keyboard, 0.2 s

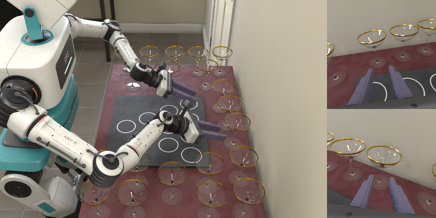R 215 958 975, 85 47 25, 29 0 -96, 40. L 129 961 1200, 88 47 -2, -2 0 -100, 40. Base. Camera 1041, 0 65 76, 100 0 0

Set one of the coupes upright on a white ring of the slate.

R> d37 f21 w13 e2
